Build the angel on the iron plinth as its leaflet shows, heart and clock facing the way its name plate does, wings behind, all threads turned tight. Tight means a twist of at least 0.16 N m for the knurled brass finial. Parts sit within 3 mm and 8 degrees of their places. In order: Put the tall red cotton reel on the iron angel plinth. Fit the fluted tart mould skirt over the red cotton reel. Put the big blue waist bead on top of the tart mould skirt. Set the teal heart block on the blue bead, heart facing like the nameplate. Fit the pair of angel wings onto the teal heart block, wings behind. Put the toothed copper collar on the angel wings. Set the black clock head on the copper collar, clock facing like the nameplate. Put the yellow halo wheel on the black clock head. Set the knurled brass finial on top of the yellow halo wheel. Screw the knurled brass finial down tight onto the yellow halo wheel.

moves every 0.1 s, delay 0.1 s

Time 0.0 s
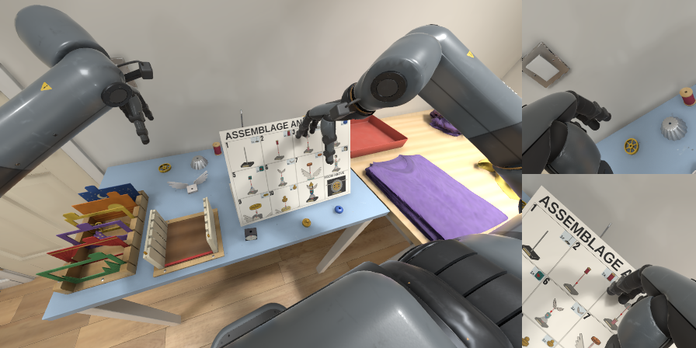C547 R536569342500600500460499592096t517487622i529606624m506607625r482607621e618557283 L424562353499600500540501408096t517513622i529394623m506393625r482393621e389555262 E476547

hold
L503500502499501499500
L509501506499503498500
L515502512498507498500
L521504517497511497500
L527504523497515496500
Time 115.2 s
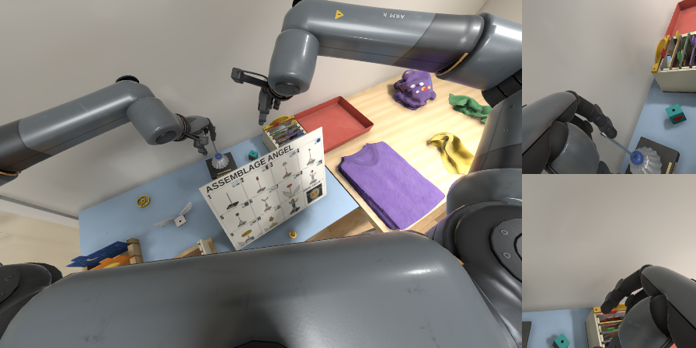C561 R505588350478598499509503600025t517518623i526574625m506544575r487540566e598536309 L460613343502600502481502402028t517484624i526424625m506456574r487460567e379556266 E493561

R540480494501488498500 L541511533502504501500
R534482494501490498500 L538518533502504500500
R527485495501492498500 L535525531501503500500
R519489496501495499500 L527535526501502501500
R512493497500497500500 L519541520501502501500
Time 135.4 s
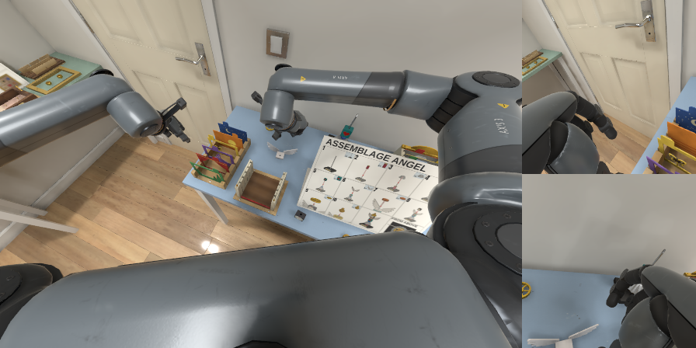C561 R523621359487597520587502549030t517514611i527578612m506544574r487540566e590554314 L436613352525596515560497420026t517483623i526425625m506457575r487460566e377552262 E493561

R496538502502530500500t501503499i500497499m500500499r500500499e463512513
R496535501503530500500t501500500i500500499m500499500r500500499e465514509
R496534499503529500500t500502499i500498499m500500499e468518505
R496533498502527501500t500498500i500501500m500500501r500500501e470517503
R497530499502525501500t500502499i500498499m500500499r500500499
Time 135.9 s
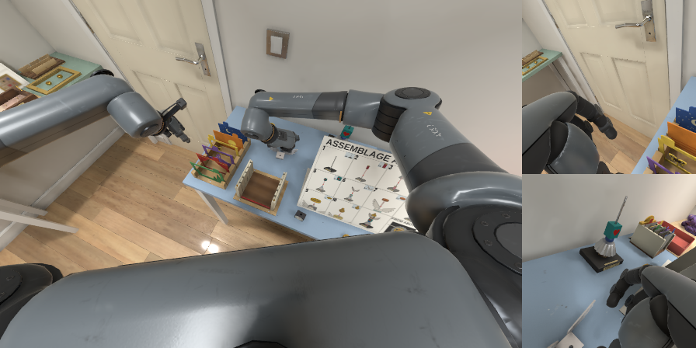C561 R522642361500596528600501495029t518515611i527577610m506543574r487540566e571564320 L436613352525596515560497420026t517483623i526425625m506457575r487460566e377552262 E493561

R498524500502521500500t500504499i500496499m500500497r500500497
R499520499502517500500t500506499i500495499
R500514499502512500500t499498499i500503500m500500502r500500502
R500510500501508500500t500496499
R500505500500504500500
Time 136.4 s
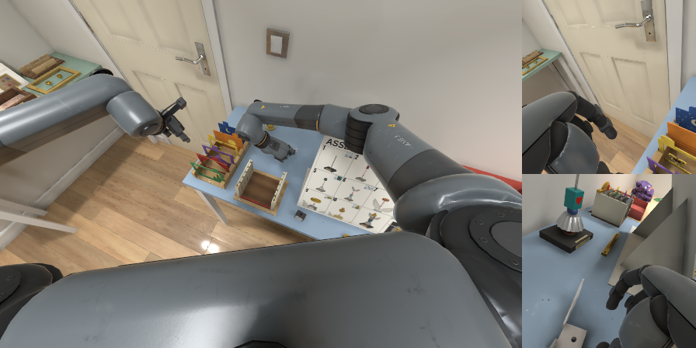C561 R521654360511595529591502459024t517518609i526574609m506544572r487540564e560573319 L436612352525596515560497420026t517483623i526425625m506457575r487460566e377552262 E493561

hold
hold
hold
R500505503
R501512507
R503518510500501500500
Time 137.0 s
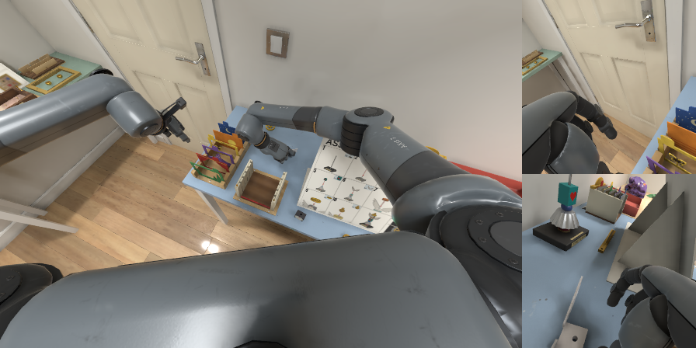C561 R521656361512595528590502456030t517514609i527578610m506544575r487540567e558574318 L436612352525596515560497420026t517483623i526425625m506457575r487460566e377552262 E493561

R504520512
R504521512
R503520511501500500500
R502516507
R501511503
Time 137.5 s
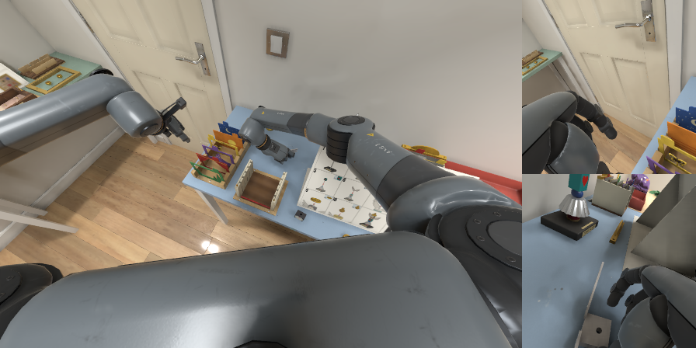C561 R523667367512595528589502455030t517514609i527578610m506544575r487540567e550579316 L436612352525596515560497420026t517483623i526425625m506457575r487460566e377552262 E493561

R501505501
R500502500
hold
hold
hold
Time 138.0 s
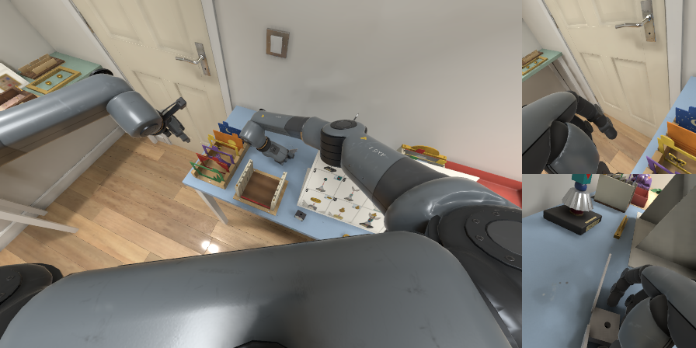C561 R523670368512595529589502455030t517514609i527578610m506544575r487540567e548580315 L436612352525596515560497420026t517483623i526425625m506457575r487460566e377552262 E493561

R500500500
R500503499
R500504499
R501504499500499500500
R501500500500500500500
R501499500t499500501
Rt498500500
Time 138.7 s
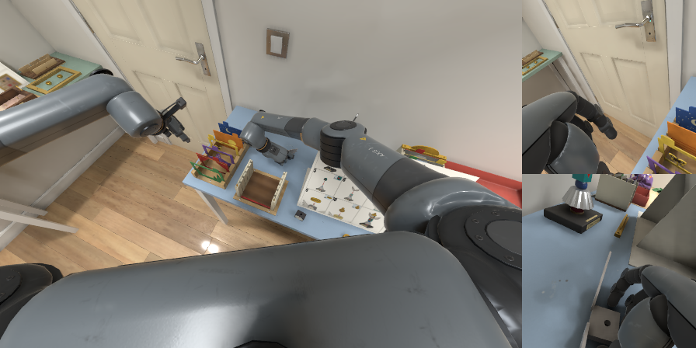C561 R523671368512595529589502455030t518514608i527578610m506544575r487540567e548580315 L436612352525596515560497420026t517483623i526425625m506457575r487460566e377552262 E493561

Rt499500500
hold
hold
Rt500505499i500495499
R500500500500499500500
hold
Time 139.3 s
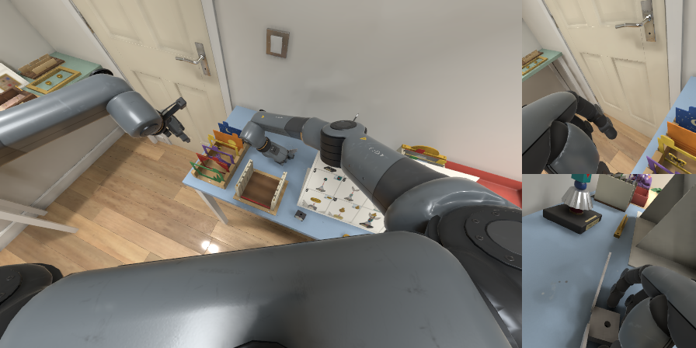C561 R523671368512595529589502455026t517517608i527576609m506544575r487540567e548580315 L436612352525596515560497420026t517483623i526425625m506457575r487460566e377552262 E493561

Rt500504500i499495500
hold
Ri499495500
Rt500499500i500499500
Rt501500499i500498499m500500499r500500499
R500501500t501503499i500496499m500500497r500500497
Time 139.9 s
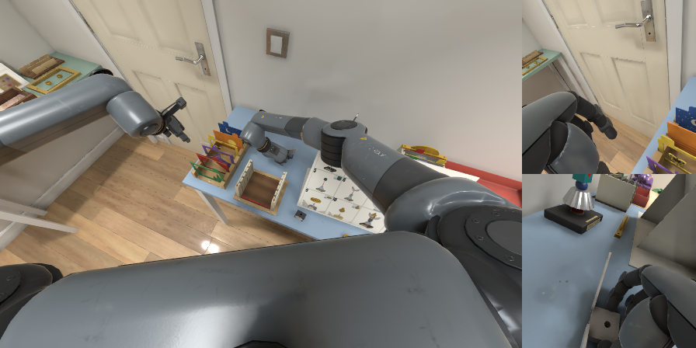C561 R523671368512595529590502456020t517520608i526570609m506544575r487540567e548580315 L436612352525596515560497420026t517483623i526425625m506457575r487460566e377552262 E493561

Rt501505499i500495498
Rm500500497r500500497
R500501499t500506499i499494498m500500497r500500497
Rm500500497r500500497
Rm500500497r500500497
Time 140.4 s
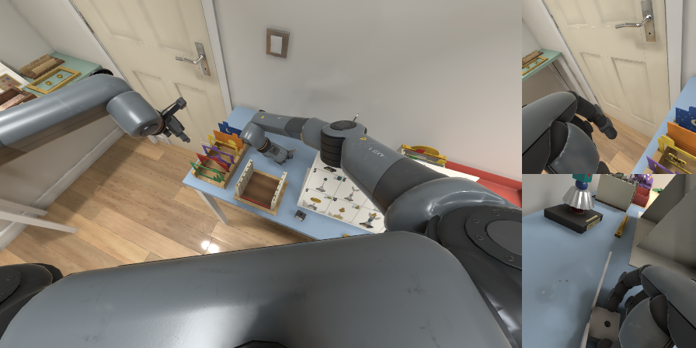C561 R523671368512595529590502456018t517522607i526569608m506544570r487540562e548580315 L436612352525596515560497420026t517483623i526425625m506457575r487460566e377552262 E493561

Rm500500497r500500497
hold
Rm500500497r500501498
hold
hold
R503494501m500501498r500501499
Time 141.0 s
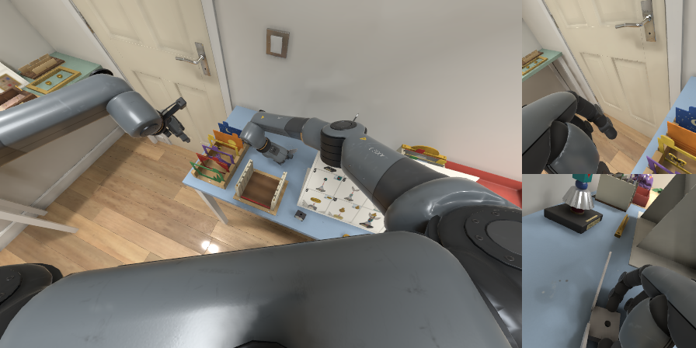C561 R523671368512595529590502456018t517522608i526569609m506544565r487541558e548580315 L436612352525596515560497420026t517483623i526425625m506457575r487460566e377552262 E493561

R506487501
R513481503500501500500
R520477504500502500500
R527473505500503500500
R532470506499504500500
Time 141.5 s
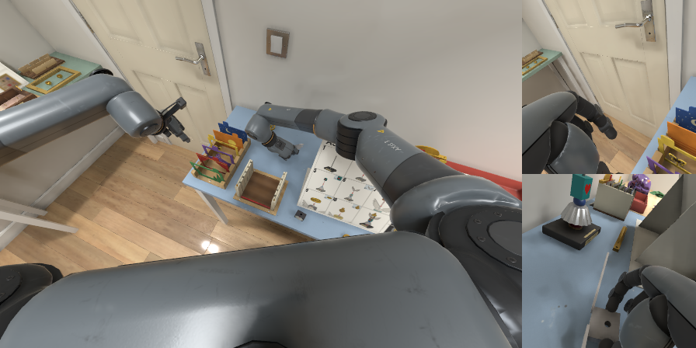C561 R530662369512595529589502454018t517522608i526569609m506545564r487542557e556576317 L436612352525596515560497420026t517483623i526425625m506457575r487460566e377552262 E493561

R536467506499505500500
R537465505500505500500
R537464504500505500500
R537463503500505500500
R536463501499505500500
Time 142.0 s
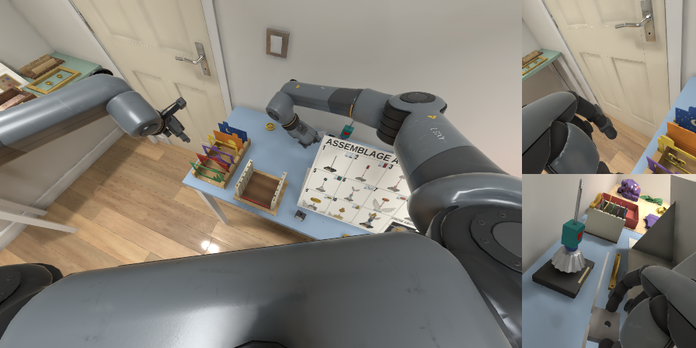C561 R549643372514595528585503447018t517522608i526569609m506545564r487542557e576565318 L436612352525596515560497420026t517483623i526425625m506457575r487460566e377552262 E493561

R536463500499504500500
R537463501500504500500
R538464500500504499500e526473489
R536468499500504499500e522475489
R533470500500503500500
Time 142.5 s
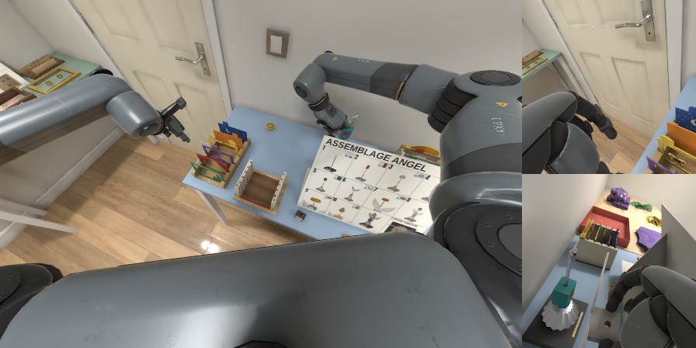C561 R569624372517595526580503441018t517522608i526569609m506545564r487542557e592552313 L436612352525596515560497420026t517483623i526425625m506457575r487460566e377552262 E493561

R528476500499502500500
R523481500499502500500
R517487500500502500500
R512491501
R505496501
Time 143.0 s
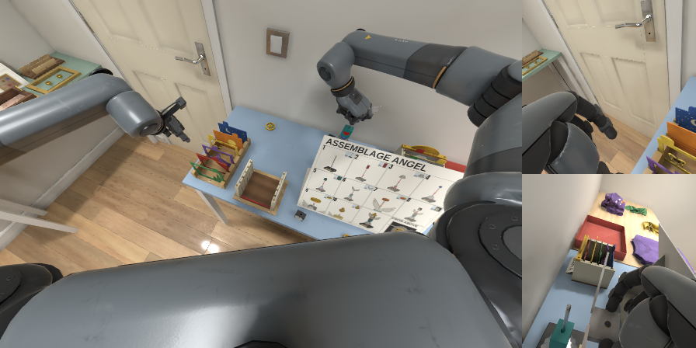C561 R582613372517595525578503438018t517522608i526569609m506545564r487542557e600544308 L436612352525596515560497420026t517483623i526425625m506457575r487460566e377552262 E493561

hold
R500500500
hold
hold
R505500503500501499500
R509500507
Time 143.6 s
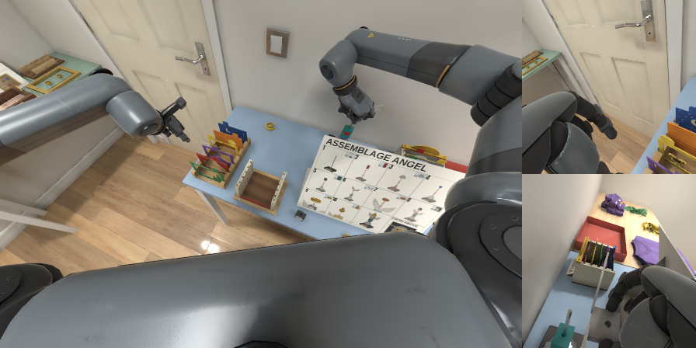C561 R583612372517595525578503437018t517522608i526569609m506545564r487542557e601544307 L436612352525596515560497420026t517483623i526425625m506457575r487460566e377552262 E493561

R512500511501500499500
R514501512502500498500
R515501512
R514501512501500499500
R510503509501501499500
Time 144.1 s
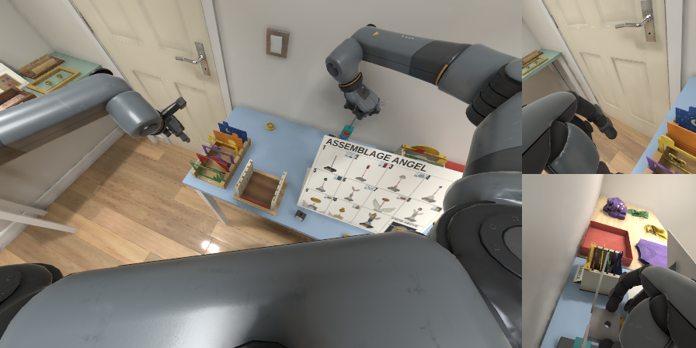C561 R591613378520594527577502437018t517522608i526569609m506545564r487542557e600544308 L436612352525596515560497420026t517483623i526425625m506457575r487460566e377552262 E493561

R506505506
R503507503
R501508501
hold
hold
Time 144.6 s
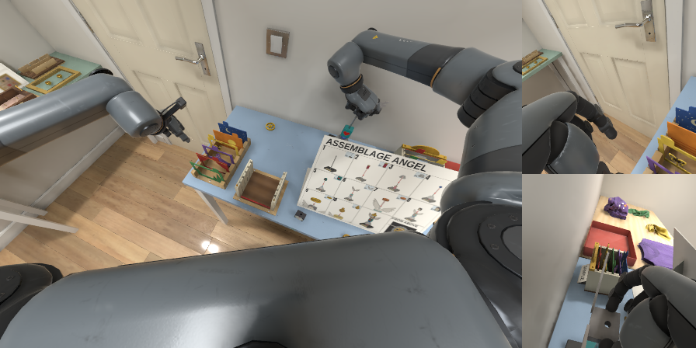C561 R593616381521594527577501436018t517522608i526569609m506545564r487542557e598546309 L436612352525596515560497420026t517483623i526425625m506457575r487460566e377552262 E493561

hold
R500501499
R499503500
R499504500
R500504500
R501504499
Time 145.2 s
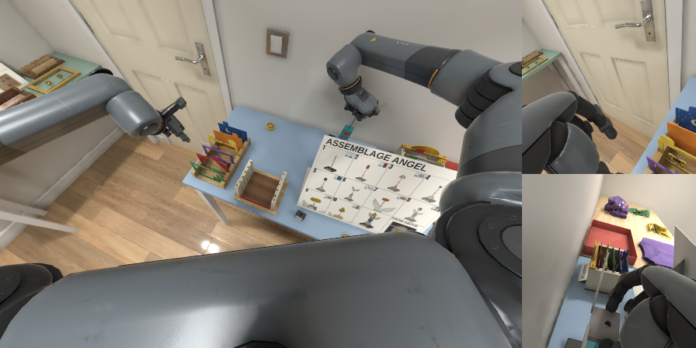C561 R593618381521594527577501436018t517522608i526569609m506545564r487542557e598546309 L436612352525596515560497420026t517483623i526425625m506457575r487460566e377552262 E493561

R500504499
R500504500
R500504500
R500503500
R500502500
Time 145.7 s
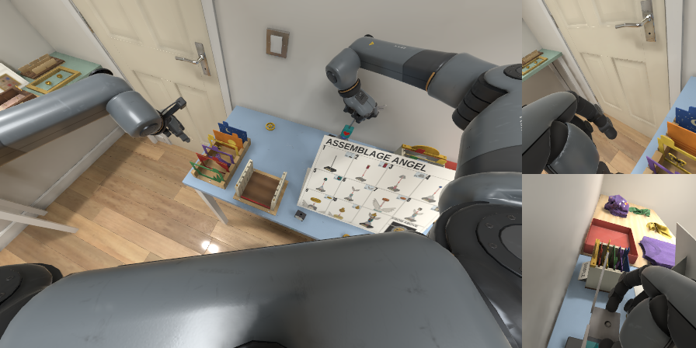C561 R593620380521594527577501436018t517522608i526569609m506545564r487542557e598547310 L436612352525596515560497420026t517483623i526425625m506457575r487460566e377552262 E493561

R500502500
R500503500
hold
R500501500
hold
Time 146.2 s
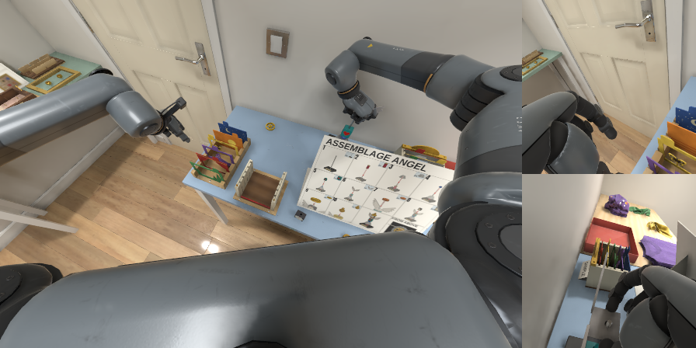C561 R593621381521594527577501436018t517522608i526569609m506545564r487542557e598548310 L436612352525596515560497420026t517483623i526425625m506457575r487460566e377552262 E493561

hold
R500501500
R500505500
R500509500
R500514500
R500518500
R501520500
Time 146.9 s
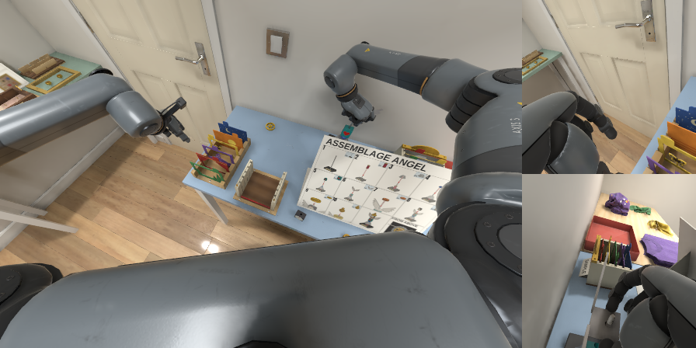C561 R593625381521594527577501436018t516522608i526569609m506545564r487542557e597550310 L436612352525596515560497420026t517483623i526425625m506457575r487460566e377552262 E493561

R500520500
R500518500
R500515500
R500509500
R501506500
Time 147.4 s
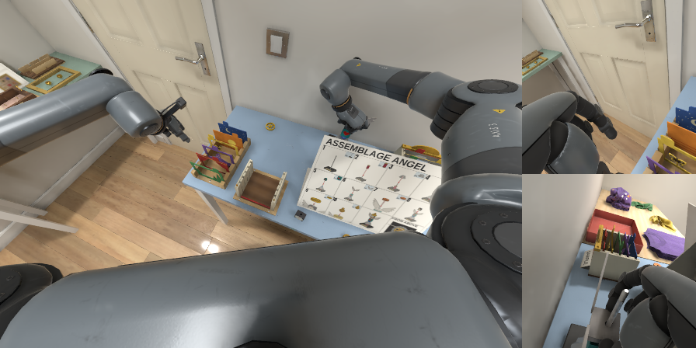C561 R593635381521594527577501436018t516522608i526569609m506545564r487542557e594555311 L436612352525596515560497420026t517483623i526425625m506457575r487460566e377552262 E493561

hold
R500501500
hold
hold
E492497
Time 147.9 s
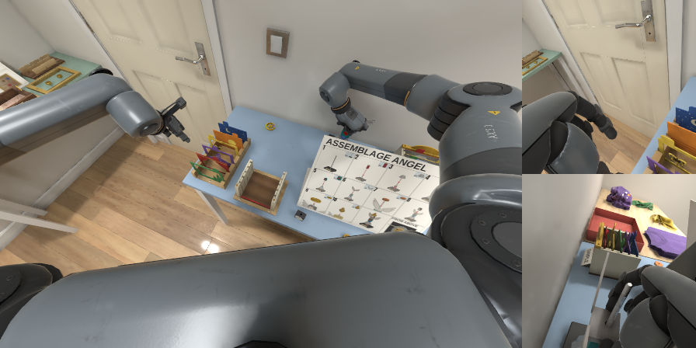C561 R593637381521594527577501436018t516522608i526569609m506545564r487542557e594556312 L436612352525596515560497420026t517483623i526425625m506457575r487460566e377552262 E493561

E469489
E436478
E403467
E380459
E372456
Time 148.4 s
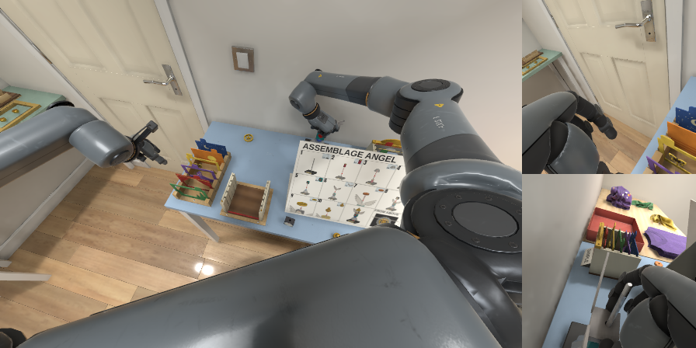C557 R559638396514594531589501454018t516523608i526569609m506545564r487542557e575557329 L412613334521596520576497435026t517483623i526425625m506457575r487460566e374553233 E481557

E380459
E403467
E438479
hold
hold
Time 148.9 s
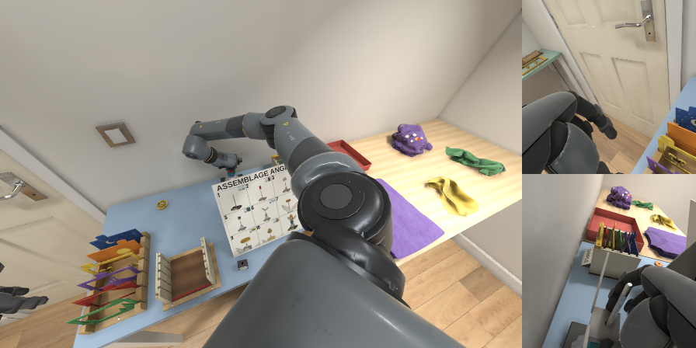C546 R461641398495594534599501511018t516522608i526569609m506545564r487542557e511560351 L372617266507596528599497488026t517483623i526425625m506457575r487460566e396556161 E447545

hold
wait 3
Rt501504499r500501499
Rt501501500i500498500r500501500
Rt500499500i500501500r500499500
Ri500501500r500499501
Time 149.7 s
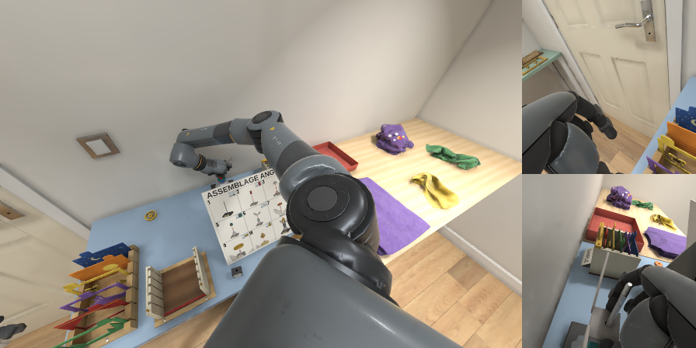C545 R454641396494594534599501515018t516522608i526569609m506545564r486543556e506561351 L370617260505596529600497492026t517483623i526425625m506457575r487460566e399557156 E445545

Rt500498500i500501500
Rt500497500i500502500
Rt500494501i500505500m500500501r500500501
Rt501493501i501508500m500499505r500499504
Rt501496500i501506500m500500506r500498506
Ri500503500m500500506r500499506
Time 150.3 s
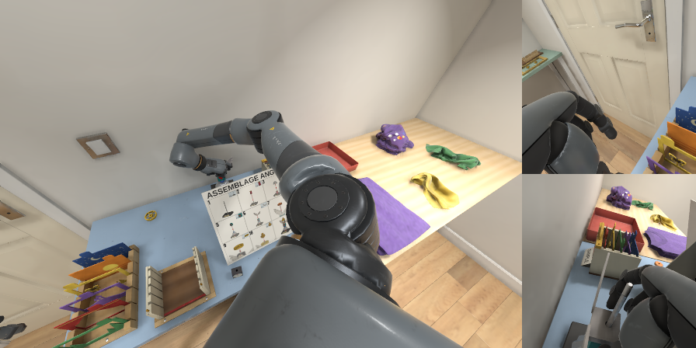C545 R454641397494594534599501515028t516516609i527576609m506544565r487542559e506561351 L370617260505596528600497492026t517483623i526425625m506457575r487460566e399557156 E445545

Rm500500506r500500505
R500494500m500499505r500500503
R500487500r500500502
R500477500
R501469500
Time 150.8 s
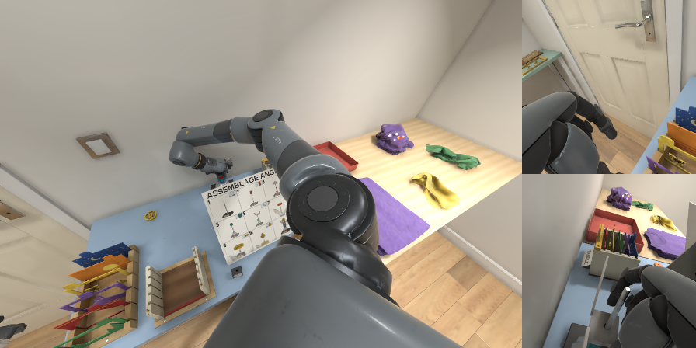C545 R454639396493594534599502515030t517514608i527579609m506543574r487540566e507559351 L371617260506596528600497492026t517483623i526425625m506457575r487460566e399557156 E445545

R500462500
R500460500
R501464500
R502470500
R509477503500499500500
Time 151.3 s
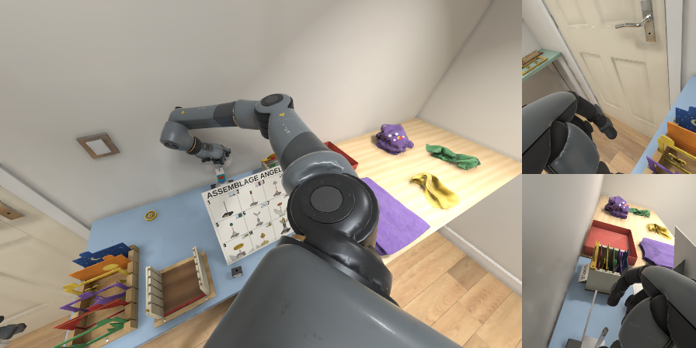C545 R454620397493594534599502515030t517514608i527579609m506543574r487540566e511550353 L370617260505596529600497492026t517483623i526425625m506457575r487460566e399557156 E445545

R519481507
R531484511499498500500
R541486513499497500500
R549490514499496500500
R553492514499496500500
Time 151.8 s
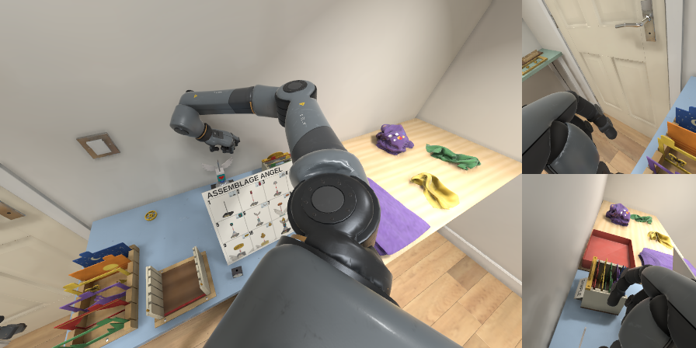C545 R466610401492594533598502518030t517514608i527579609m506543574r487540566e525543354 L371617260506596529600497492026t517483623i526425625m506457575r487460566e399557156 E445545

R555494514499497500500
R554496513499497500500
R555497512499496499500
R556498511499496499500
R556499510499496500500
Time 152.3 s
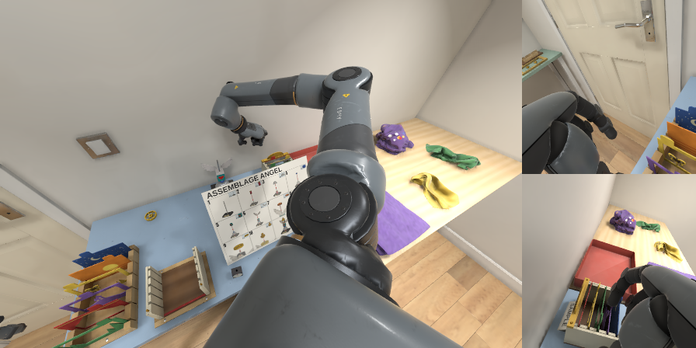C545 R495607408490594531597502525030t517514608i527579609m506543574r487540566e549535348 L370617260506596529600497492026t517483623i526425625m506457575r487460566e399557156 E445545

R555500508499495500500
R557502507499494499500
R556503505499494498500
R556504504499493498500
R556506502498492499500
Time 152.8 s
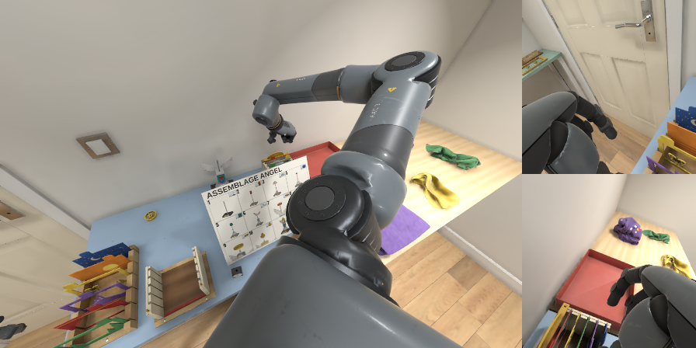C545 R525607412488595528594501535030t517514608i527579609m506543574r487540566e567527335 L370617260506596529600497492026t517483623i526425625m506457575r487460566e399557156 E445545

R555509499498490499500e521489473
R554512496499487498500
R552516493499483497500
R548520489499479497500
R539525486500475497500
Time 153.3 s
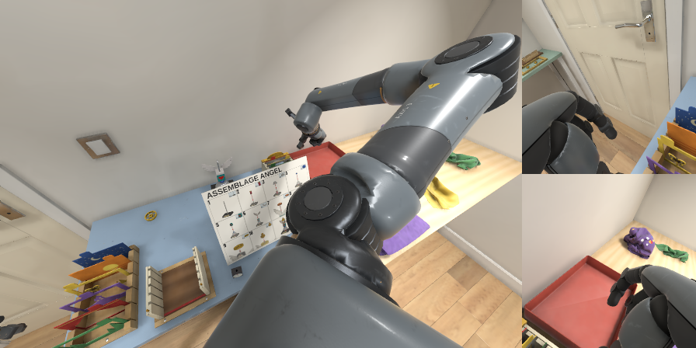C545 R555614411486596523583499555030t517514608i527579609m506543574r487540566e577521321 L370617260505596529600497492026t517483623i526425625m506457575r487460566e398557156 E445545

R529528485501472498500e506496487
R518530485501469498500e503500495
R512531485501468499500e499502504
R506532485500468499500
R502532485500468500500
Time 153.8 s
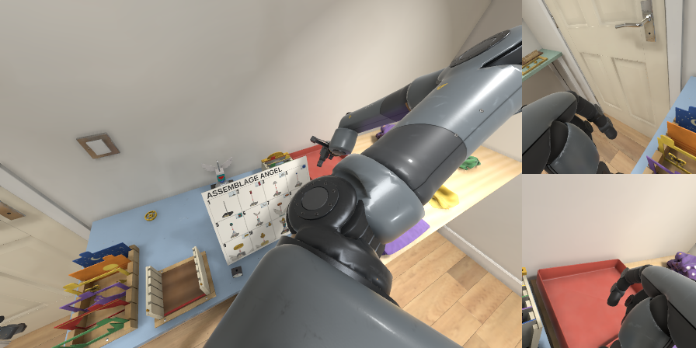C545 R569629403480597515543495590030t517514608i527579609m506543574r487540566e580519317 L370617260505596529600497492026t517483623i526425625m506457575r487460566e398557156 E445545

R498532486500468500500
R497532485499467500500e493519522
R496532484499467500500e484520531
R495533483499468499500e477524537
R494532483499470499500
